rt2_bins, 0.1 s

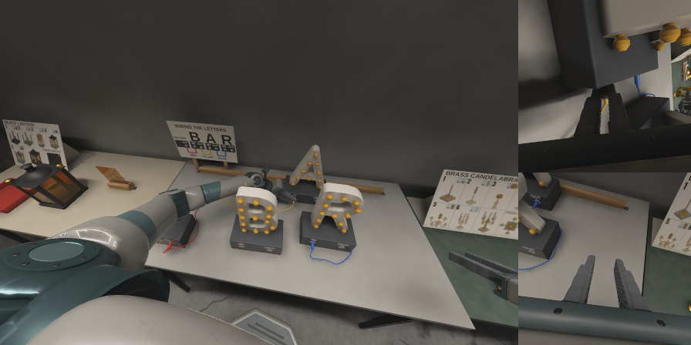R 511 -446 259, 67 22 -71, 33 -95 2, 33. L 693 67 45, 32 -71 -63, 15 -62 77, 12. Base. Camera 131 28 781, 66 26 -71, 37 -93 0

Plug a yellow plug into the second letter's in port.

0 128 128 128 128 128 128 189 129 128 128 128 128 128 254 128 128 128
